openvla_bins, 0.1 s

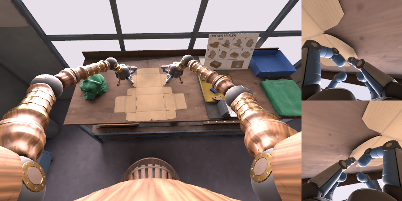R 155 -219 1153, -33 17 93, -84 -50 -21, 10, tips 0 5 176, 34 0 132, 0 34 132, -34 0 132. L -180 -205 1145, 30 14 94, -81 57 17, 9, tips 0 -6 175, 34 0 132, 0 -34 132, -34 0 132. Base. Head -2 59. Camera 909, 0 -52 -86

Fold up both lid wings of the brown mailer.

128 128 128 128 128 128 18 128 128 128 128 128 128 128 128 128 128 128 128 128 128 128 128 128 128 18 128 128 128 128 128 128 128 128 128 128 128 128 128 128 128 128 128
